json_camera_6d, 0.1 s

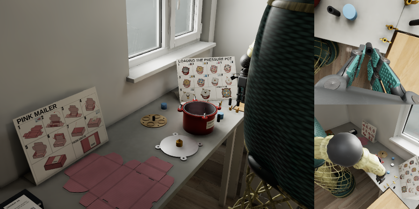R 502 -34 1635, -1 90 44, 62 -33 71, 17. Base. Camera 810, 0 -90 -44
{"arm": {"position": [0.502, -0.034, 1.635], "rotation": [-0.782, -0.284, 0.556, 0.624, -0.334, 0.707], "gripper": 0.017}, "base": [0.000, 0.000, 0.000]}

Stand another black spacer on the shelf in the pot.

{"arm": {"position": [0.470, -0.059, 1.612], "rotation": [-0.782, -0.278, 0.558, 0.624, -0.333, 0.707], "gripper": 0.011}, "base": [0.000, 0.000, 0.000]}
